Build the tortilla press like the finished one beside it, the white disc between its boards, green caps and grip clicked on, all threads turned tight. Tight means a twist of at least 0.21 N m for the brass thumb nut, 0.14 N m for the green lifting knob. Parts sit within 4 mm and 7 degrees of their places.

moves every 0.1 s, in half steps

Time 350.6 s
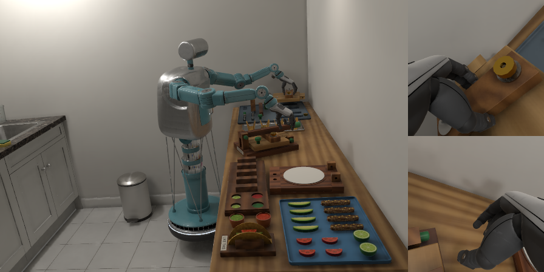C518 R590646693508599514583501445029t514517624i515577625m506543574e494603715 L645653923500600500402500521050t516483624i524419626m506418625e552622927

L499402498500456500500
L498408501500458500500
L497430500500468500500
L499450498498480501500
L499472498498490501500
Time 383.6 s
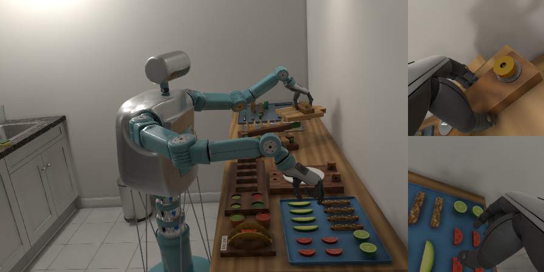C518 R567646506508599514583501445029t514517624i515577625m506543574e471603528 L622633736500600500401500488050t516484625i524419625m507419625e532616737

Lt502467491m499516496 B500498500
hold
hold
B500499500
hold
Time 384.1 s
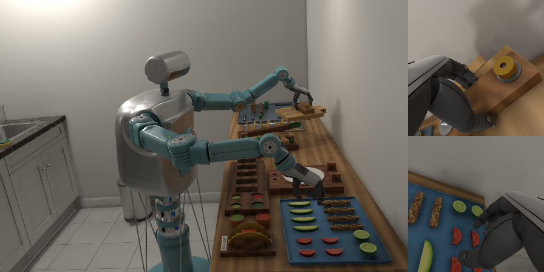C518 R567646505508599514583501445029t514517624i515577625m506543574e471603527 L622633735500600500401500488050t516484625i524419625m507419625e532616737

hold
hold
hold
hold
hold
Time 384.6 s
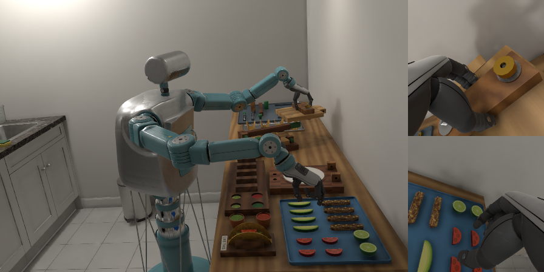C518 R567647505508599514583501445029t514517624i515577625m506543574e471603527 L621633735500600500401500488050t516484625i524419625m507419625e532616736

L495494476500502500500
L489498448
L484500418500506500500
L481502402498506501500
L479504391498508501500
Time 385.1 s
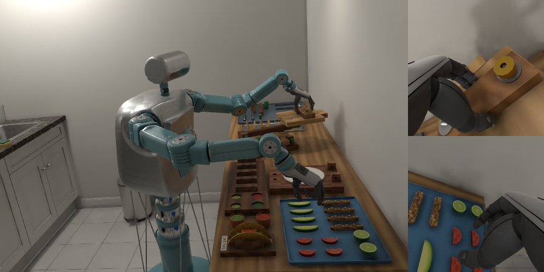C518 R567647505508599514583501445029t514517624i515577625m506543574e471603527 L618635717500600500400500492050t516484625i524419625m506419625e532621733

L479504391500506500500
L479504391500506500500
L479504391498508501500
L479502391498508501500
L478502389500508503500
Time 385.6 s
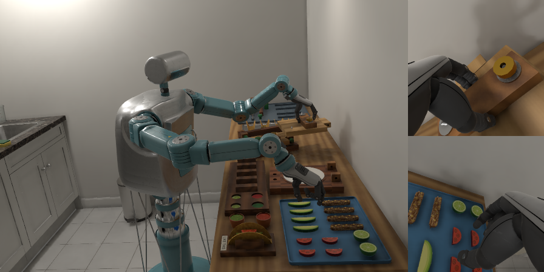C518 R567647505508599514583501445029t514517624i515577625m506543574e471603527 L613638688500600500400500498050t516484625i524419625m506419625e534627722

L478502389498508501500
L479504391500506500500
L479504391500506500500
L480504390498508501500
L480504390498508501500t501467491i499516498
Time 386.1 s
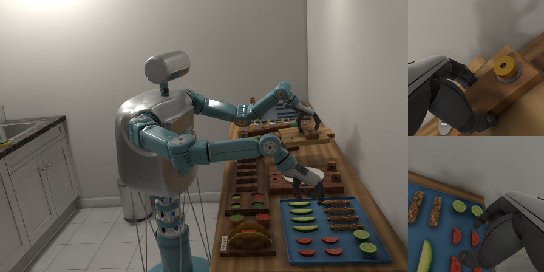C518 R567647505508599514583501445029t514517624i515577625m506543574e471603527 L607642658500600500400500505050t516484625i524419625m506419625e536628705

L479504391500508500500e503492436
L479504391500508500500e499490435
L479504391500506500500e496486429
L479502391498506501500e492480427
L479504391500508500500e489478424
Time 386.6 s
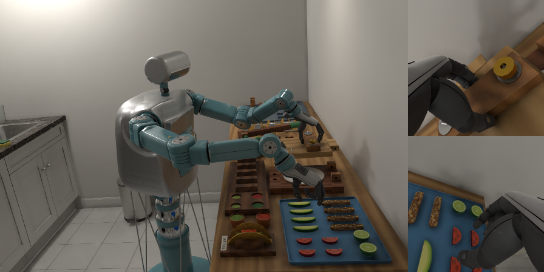C518 R567646505508599514583501445029t514517624i515577625m506543574e471603527 L602645629500600500401500511050t515484625i524419625m507419625e536626686

L479504391500508500500e485472422
L479506391499508498500e485464425
L477510398497506500500e487456437
L473516415498506501500e489458451
L476524452e496482480
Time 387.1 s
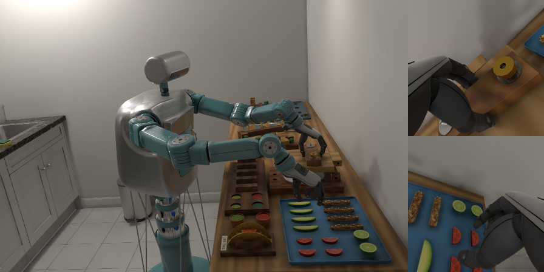C518 R567647505508599514583501445029t514517624i515577625m506543574e471603527 L596650603500600500402500517050t515484625i524419625m507419625e532617668

L481526485e501506507
L490518504e503510513
Le502502509
L498492501500500500500t503467491m499516496
hold
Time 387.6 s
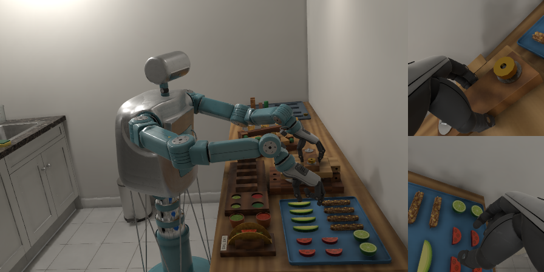C518 R567647505508599514583501445029t514517624i515577625m506543574e471603527 L594654603500600500401500517050t515484625i524419625m506419625e532618669

L498492501
hold
hold
hold
hold
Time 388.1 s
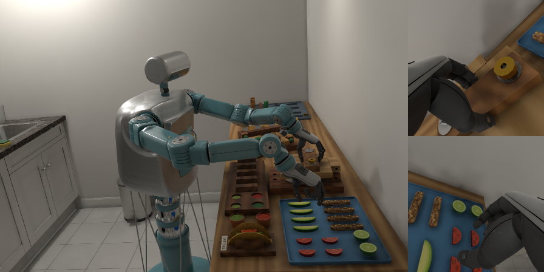C518 R567647505508599514583501445029t514517624i515577625m506543574e471603527 L594654603500600500401500517050t515484625i524419625m506419625e532618669

L498492501497500500500
L497492503496500501500e505498512
L495494504494500502500e509496519
L497494505493498501500e509496519
L497494503493498501500
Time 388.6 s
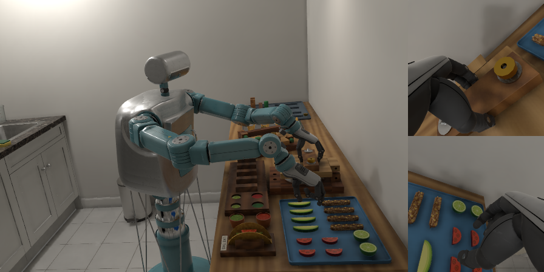C518 R567647505508599514583501445029t514517624i515577625m506543574e471603527 L594654603500600495401501516050t515484625i524419625m506419625e534618673

L497492503494500502500
L497494503493500504500
L498492504
L497492503494500502500
L497492503493500501500
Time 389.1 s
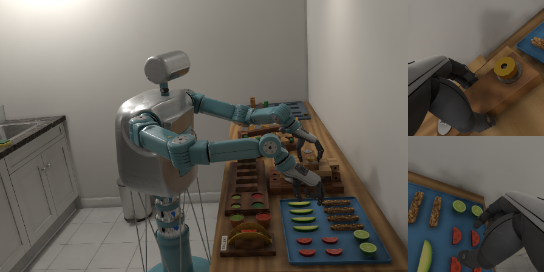C518 R567647505508599514583501445029t514517624i515577625m506543574e471603527 L593654604498599490401500516050t515484625i524419625m506419625e534620675

L497496503
L498500501
L498502501
L498500501
L500496503
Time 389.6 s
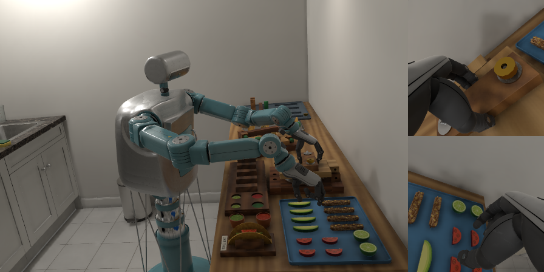C518 R567647505508599514583501445029t514517624i515577625m506543574e471603527 L593656604498599489401500516050t515484625i524419625m506419625e534622677

L500492506
L500492506
L500492506501500502500
L498496501506500500500
L497498497510500499500
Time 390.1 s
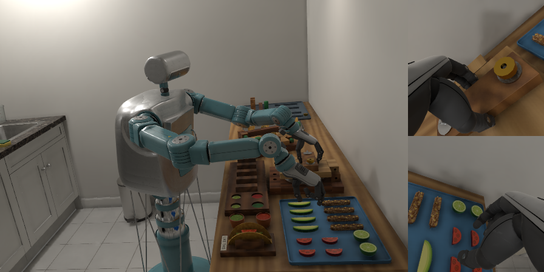C518 R567647505508599514583501445029t514517624i515577625m506543574e471603527 L593656605498600492401500516050t515484625i524419625m506419625e534622677

L496498493511500498500t504467491
L498498491511500498500
L498502494
L499504496504500502500
L499502498
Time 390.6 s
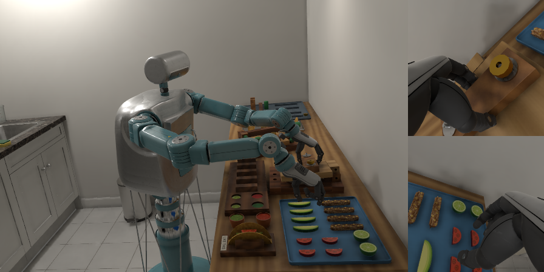C518 R567646505508599514583501445029t514517624i515577625m506543574e471603527 L593658604500600498401501516050t517484625i524419625m506419625e533620672

L499498498
Lt501466490
hold
L500496500
L500488500
L500480500
L500476500
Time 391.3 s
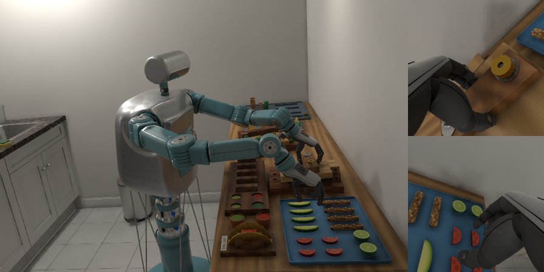C518 R567647505508599514583501445029t514517624i515577625m506543574e471603527 L593657603500600498401500516050t517484625i524419625m506419625e533619672

L498476501
L497480500
Lt500466491
hold
hold
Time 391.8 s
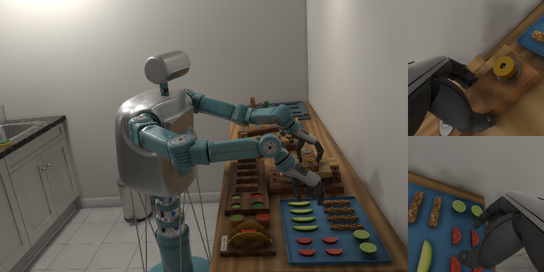C518 R567647505508599514583501445029t514517624i515577625m506543574e471603527 L593655603499600499401500516050t515484625i524419625m506419625e533618672

hold
hold
L501492504497500500500
L501492507496502501500
L502492509496502501500
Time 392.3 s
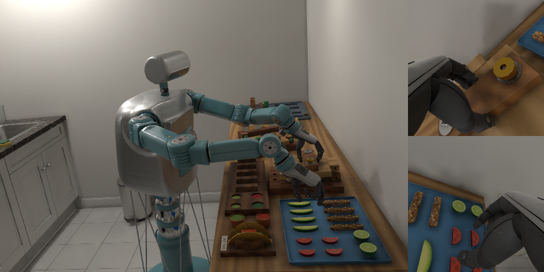C518 R567647505508599514583501445029t514517624i515577625m506543574e471603527 L593655604499600497401500517050t514484625i524419625m506419625e533619673

L502492509493502501500
L502492509493502501500t503466490
L502492509494502502500
L501492507496502501500
L500494506496502501500
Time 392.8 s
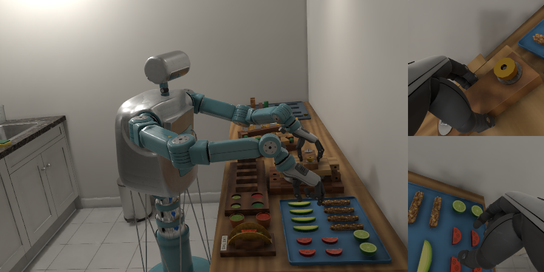C518 R567647505508599514583501445029t514517624i515577625m506543574e471603527 L594654606499600492402500519050t514484625i524419625m506419625e534621677

L500496503
L498498501
L498500501
L498500501
L500498503
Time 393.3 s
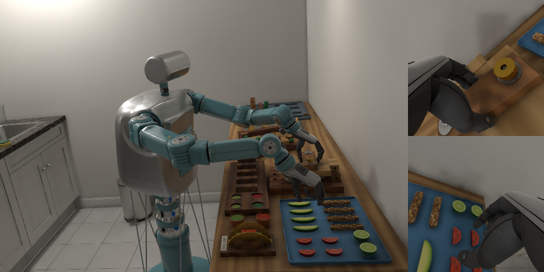C518 R567647505508599514583501445029t514517624i515577625m506543574e471603527 L594656606498600491402500519050t514484625i524419625m506419625e534622678

L500494506t504466490
L500492506
L500492506
L498496501506500500500
L497498497510500499500
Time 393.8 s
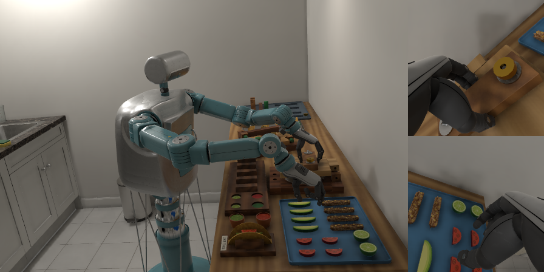C518 R567647505508599514583501445029t514517624i515577625m506543574e471603527 L595657608498600493402500519050t515484625i524419625m506419625e534622678

L496498493511500498500
L498498494511500498500
L499498496509500498500
L499500496
L497500497
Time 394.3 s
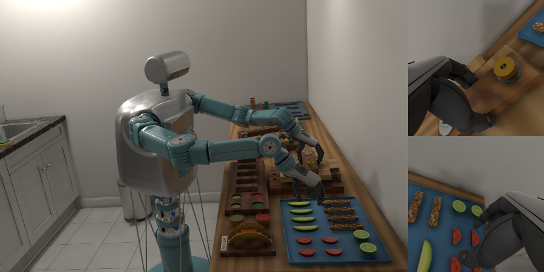C518 R567647505508599514583501445029t514517624i515577625m506543574e471603527 L594658606500600501402500519050t515484625i524419625m506419625e533620674

hold
hold
hold
hold
hold
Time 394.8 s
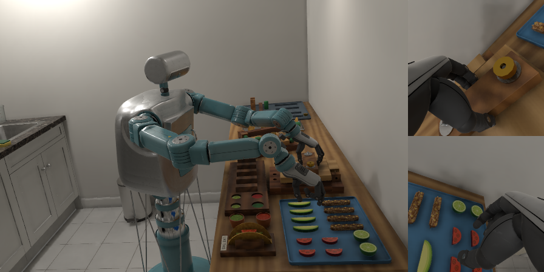C518 R567647505508599514583501445029t514517624i515577625m506543574e471603527 L594659606500600501402500519050t516484625i524419625m506419625e533621674

hold
L497490500
hold
hold
hold
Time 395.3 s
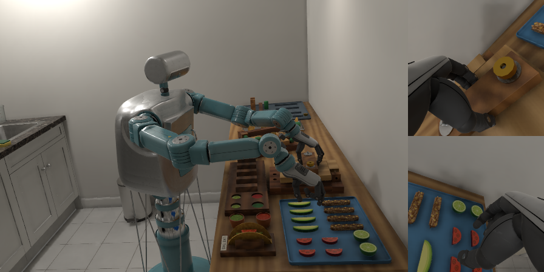C518 R567647505508599514583501445029t514517624i515577625m506543574e471603527 L594659606500600501402500519050t516484625i524419625m506419625e533621674

L500502500498498501500
L499510498e500502500
L499512498500498500500e500502500
L500508500e500502500
L498506501e499502498
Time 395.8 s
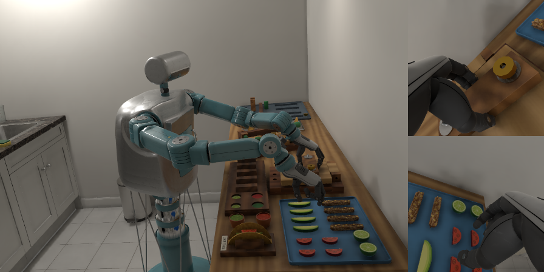C518 R567647505508599514583501445029t514517624i515577625m506543574e471603527 L594662606500600500402500518050t516483625i524419626m506419625e533622674

L497506500e497502500
Le499502498
hold
hold
hold
L498506501t502475494i499513498m500513497
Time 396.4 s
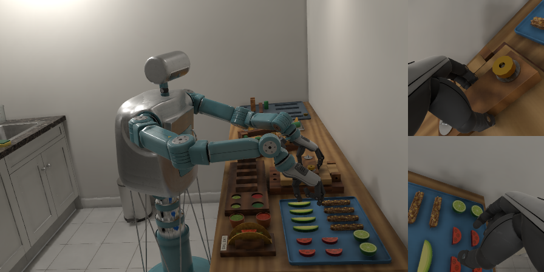C518 R567647505508599514583501445029t514517624i515577625m506543574e471603527 L594663606500600501402500518050t516483625i524418626m506418626e533622673

Lt500491499i500504500m500504499
Lt500501500i500499500m500499500
Lt500502500i500499500m500499500
Lt500502500i500499500m500499500
Lt500502500i500498500m500498500
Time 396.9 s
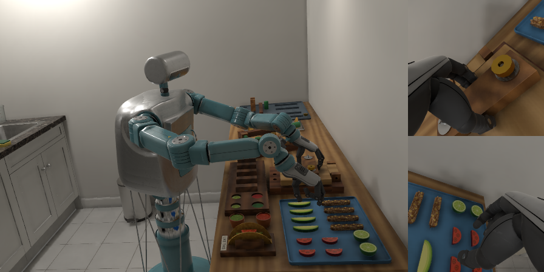C518 R567647505508599514583501445029t514517624i515577625m506543574e471603527 L594664606500600500402500518055t516486625i524416626m506416626e533622673

L500502500t500506500i500495500m500495500
Lt500510500i500491500m500491500
Li500494500m500490500
Li500498500m500491500
Lt500501500i500503500
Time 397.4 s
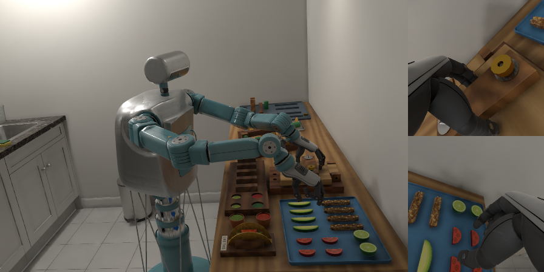C518 R567646505508599514583501445029t514517624i515577625m506543574e471603527 L594664606500600500402500518073t515495625i524409626m506405625e533623673

Li500504500
Lm500499500
hold
hold
R481492506 L500480500m500504500
R461482513 L498456504m500505500
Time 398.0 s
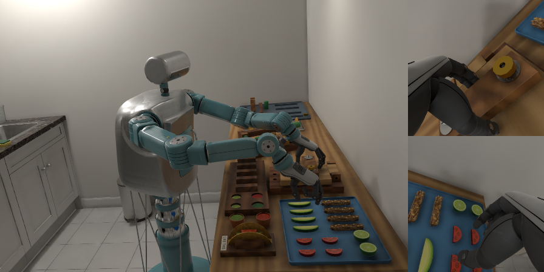C518 R564645506508599514583501445029t514517624i515577625m506543574e469603526 L594661606500600500402500518071t515495625i524412626m506406625e533622674

R439472519 L489434521
R433470524 L479426540m500505500e522484550
R442474522 L474424558t500488500i499506500m500505500
R458482516 L469424567t500499500i499500500m500502500
R478492506 L469428567t500494500i499503500m500504500
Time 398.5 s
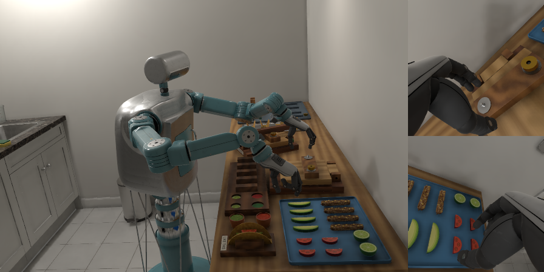C518 R550639511509599514583500445029t514517624i515577625m506543574e453600518 L588642619501600500402501518061t515490625i523415626m506412625e538619686

R494496502 L471432560t500505500i500497500m500499500
L477446547
L484462533m500499500
L492480518
hold
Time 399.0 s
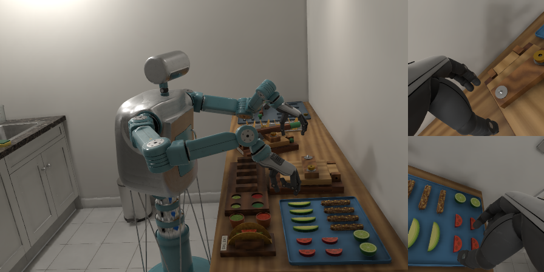C518 R550639511508599514583501445029t514517624i515577625m506543574e453600517 L583631628501600500402501518066t515493625i523413626m506412625e540616695

hold
hold
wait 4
B500502502
B502508510
L501502502 B504517521
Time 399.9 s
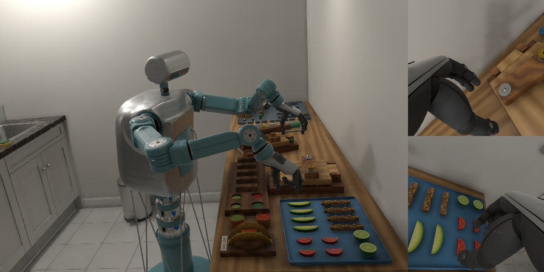C518 R554639515508599515584501446029t514517624i515577625m506543574e455600519 L584631633501600501401500516066t515493625i523413626m506412625e540616697

B505527531
B506535541
B508542550
B509549558
R501500502 B509555565
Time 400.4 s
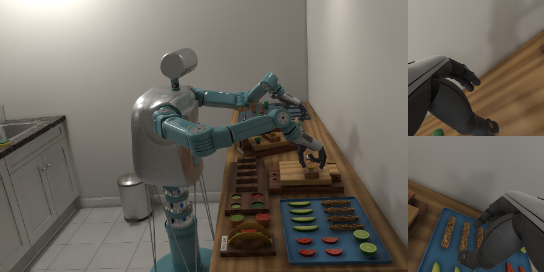C518 R588639561505599516593501463029t514517624i515577625m506543574e487600543 L596632682500600501400500497066t515493625i523412626m506412625e540616734

L501500504 B509559570
B509562574
B509564576
B510565577
B510564576
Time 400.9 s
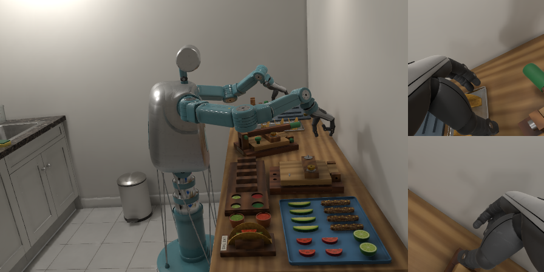C518 R621639643500599516600501491029t515517624i515577625m506543574e529600596 L594632762500600500405500468066t515493625i523412626m506412625e526616794

B509562574
B509559570
B509555565
B508549559
B507542551
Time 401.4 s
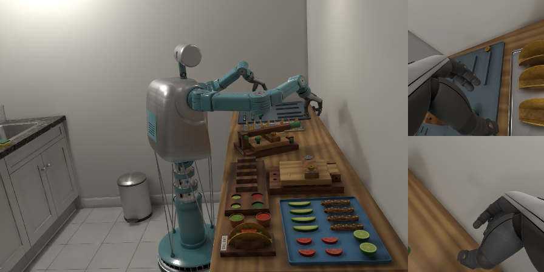C518 R630639720496599516599501517029t515517624i515577625m506543574e553600653 L574632828500600500416500445066t515493625i523412626m506412625e499616843

B506535542
B505527533
B504518523
B502509512
hold
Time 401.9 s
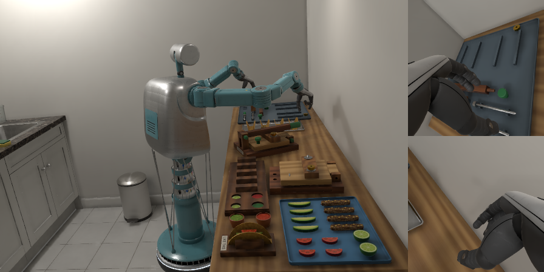C518 R628639748495599515597501526029t515517624i515577625m506543574e559600679 L562632850500600500422500438066t515493625i523412626m506412625e483616861

hold
hold
hold
hold
hold
hold
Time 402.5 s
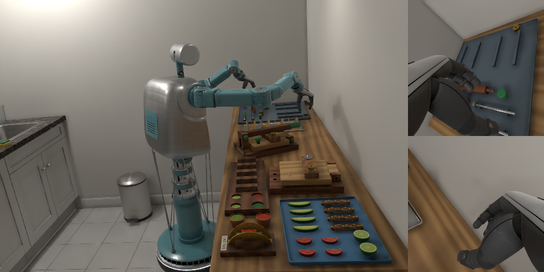C518 R628639747495599516597501526029t515517624i515577625m506543574e559600678 L562631849500600501422500438066t515493625i523412626m506412625e483616861

L503516513500510497500t500496500i500504500m500506500
L507534529502522496500t500490500i500510500m500511500
L507552544502534493500t500489500i500511500m500512500
L509564556502544490500t500490500i500511500m500512500
L510572563502548487500t500490500i500512500m500512500
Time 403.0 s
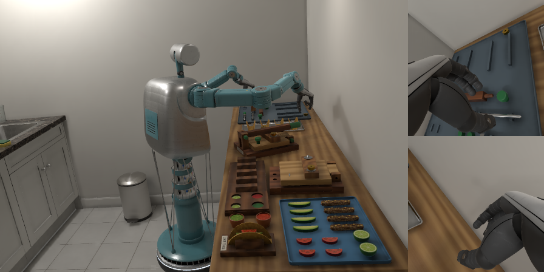C518 R628639747495599516597501526029t515517624i515577625m506543574e559600678 L564641858505600501409505458044t515483625i524423626m506425625e475623867

L511574565502550487500t500490500i500511500m500505500
L513576566504550489500t500491500i500506500m500505500
L514576565504550489500t500495500i500504500m500503500
L512574559502546490500t500497499i500503499m500503499
L509568550502540490500t500490497i500507498m500506498
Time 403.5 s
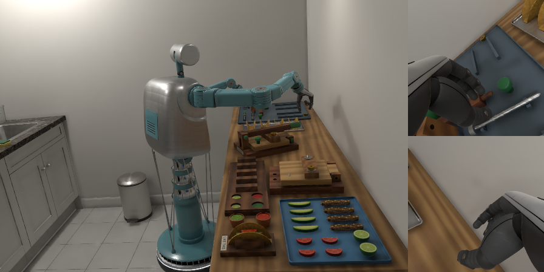C518 R628639747495599516597501526029t515517624i515577625m506543574e559600678 L568661875514599499401514501023t516473625i524434626m506434625e467629870

L506554532502524493500t500499500i500500499m500501500
L504542510i500498501
L500522500502502499500i500497501
hold
L500500500
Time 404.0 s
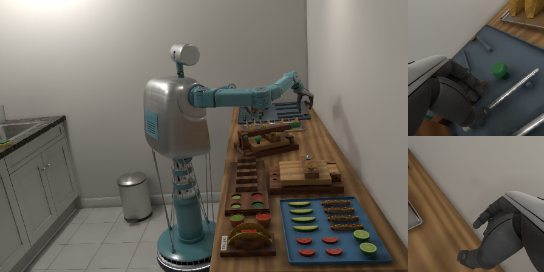C518 R628639747495599516597501526029t515517624i515577625m506543574e559600678 L569671878517598498402518512021t515471625i524435625m506435625e468631868

hold
L500502500
L500514500
L500526497
L500530497
L500528500
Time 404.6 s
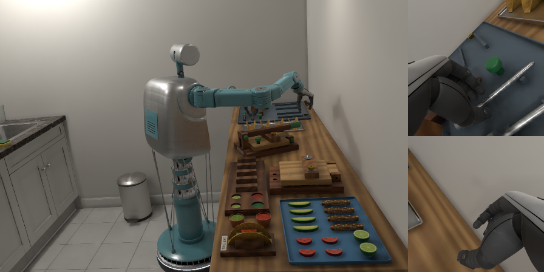C518 R628639747495599516597501526029t515517624i515577625m506543574e559600678 L569676878517598498402517512021t515471625i524435625m506435625e468633866

L500516500
hold
hold
hold
Lt500493500i500505500m500505500
hold
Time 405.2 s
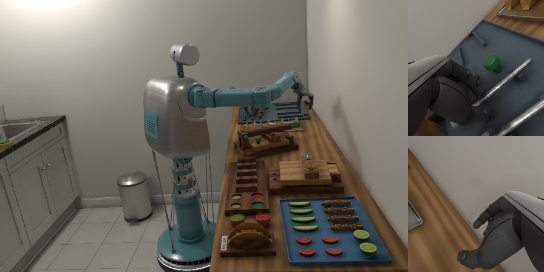C518 R628639747495599516597501526029t515517624i515577625m506543574e559600678 L569677878517598498402517512017t515469625i524437625m506437625e468633866

Li500505500m500505500
Lt500494500i500505500m500505500
Lt500495500i500505500m500505500
Lt500495500i500505500m500505500
Lt500499500i500504500m500501500
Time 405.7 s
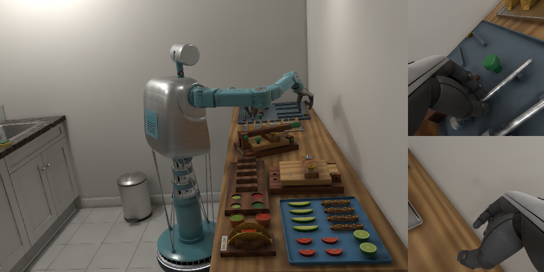C518 R628639747495599516597501526029t515517624i515577625m506543574e559600678 L569677878517598498402518512005t515463625i524443626m506443626e468633866

Lt500492497i499503499m500503498
Lt501484494i499506497m500506496
Lt502479491i498508496m499508495
Lt502481492i498509496
Lm499509497
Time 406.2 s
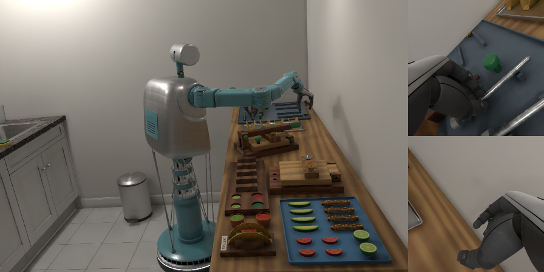C518 R628639747495599516597501526029t515517624i515577625m506543574e559600678 L569677878517598498402517512002t516460624i524443625m506443625e468633866

Lm500509496
Lt502482493
hold
R490496495 L500488500
R474488486 L500466500
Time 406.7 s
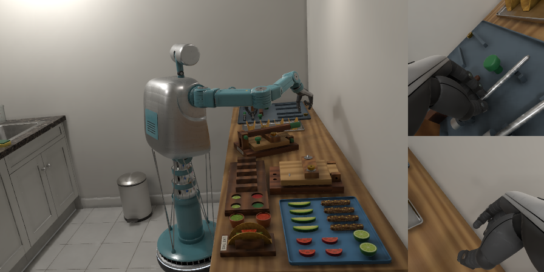C518 R626638746495599516597501526029t515517624i515577625m506543574e558600677 L569676878517598498402517512002t516460624i523443625m507444625e468633866

R455476473 L500438500
R440470465 L500414500
R441470466 L500402500e501456523
R454478474 L498396501
R473488484 L498398501
